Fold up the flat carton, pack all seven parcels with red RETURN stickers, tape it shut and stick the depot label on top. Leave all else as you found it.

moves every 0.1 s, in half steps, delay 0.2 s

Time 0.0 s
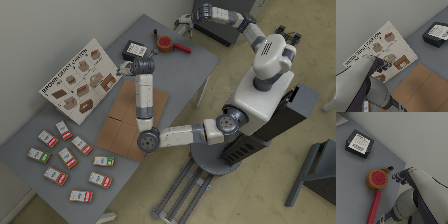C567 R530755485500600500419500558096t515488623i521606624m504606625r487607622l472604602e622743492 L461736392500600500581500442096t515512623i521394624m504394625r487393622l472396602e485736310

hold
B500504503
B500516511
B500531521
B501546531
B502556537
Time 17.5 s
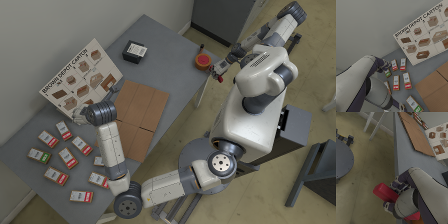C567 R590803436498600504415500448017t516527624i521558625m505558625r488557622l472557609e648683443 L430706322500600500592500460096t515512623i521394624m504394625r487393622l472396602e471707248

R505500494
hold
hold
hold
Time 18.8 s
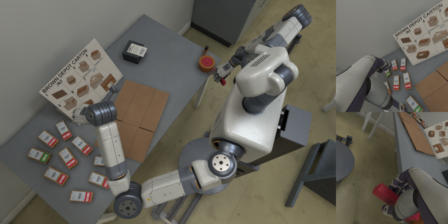C567 R594803432498600504413500451040t515516625i520572626m504571625r488569622l472571610e652683440 L430706322500600500592500460096t515512623i521394624m504394625r487393622l472396602e471707248

hold
hold
hold
hold
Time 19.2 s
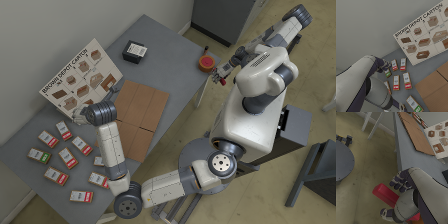C567 R594803432498600504413500451056t515511625i521582626m504582625r488582622l473585609e652683440 L430706322500600500592500460096t515512623i521394624m504394625r487393622l472396602e471707248

hold
R500496500
R500488500
R500472500e512478486
R500454500e523470473
R492432501e528456464
R480414502e519444466
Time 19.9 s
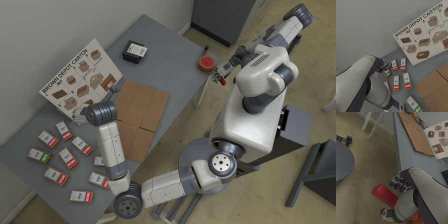C567 R594801432498600504413500451056t515511625i521582626m504582625r488583622l473585609e653681439 L430706323500600500592500460096t515512623i521394624m504394625r487393622l472396602e471707248

R466402503
R458400503
R459412505
R469436505
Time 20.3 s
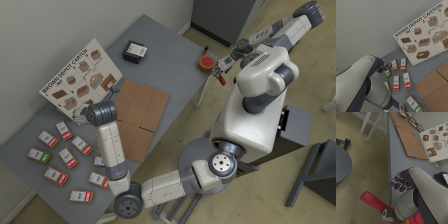C567 R590785433498600505413500451056t515511625i521582626m504582625r488583622l473585609e657671433 L431706322500600500592500460096t515512623i521394624m504394625r487393622l472396602e471707248

R482464503
R492486501
hold
hold
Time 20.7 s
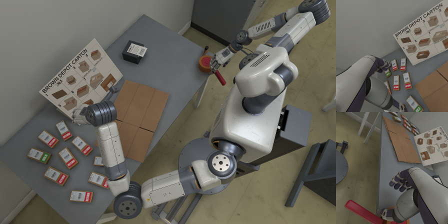C567 R584771433498600505413501451056t515511625i521582626m504582625r488583622l473585609e656662430 L430706322500600500592500460096t515512623i521394624m504394625r487393622l472396602e471707248

R500500500
hold
B502508500
B505521500
B508537500
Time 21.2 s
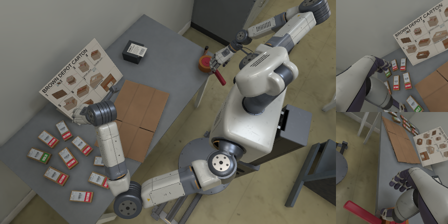C567 R584771433498600504413500451056t515511625i521582626m504582625r488583622l473585609e656662429 L430706322500600500592500460096t515512623i521394624m504394625r487393622l472396602e471707248

B511549500
B513557500
B513560500
B513559500
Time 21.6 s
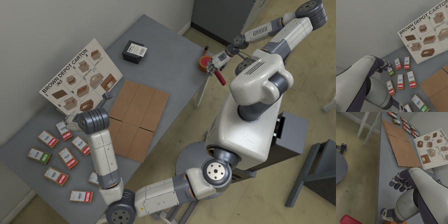C567 R577771423497600504413500451056t515511625i521582626m504582625r488583622l473585609e648662419 L423706313500600500592500460096t515512623i521394624m504394625r487393622l472396602e464707238

B512552500
B509540500
B505527500
B502512500
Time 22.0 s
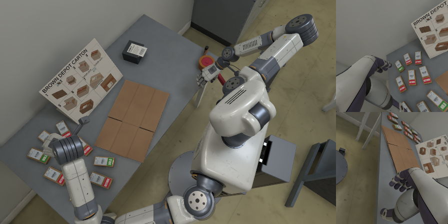C567 R561771403498600505413500451056t515511625i521582626m504582625r488583622l473585609e634662399 L408706292500600500592500460096t515512623i521394624m504394625r487393622l472396602e449707218

hold
hold
hold
hold
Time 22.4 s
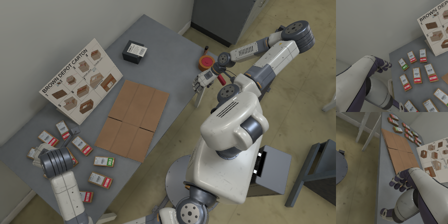C567 R557771396498600505413500451056t515511625i521582626m504582625r488583622l473585609e630662393 L404706285500600500592500460096t515512623i521394624m504394625r487393622l472396602e445707211

hold
hold
hold
hold
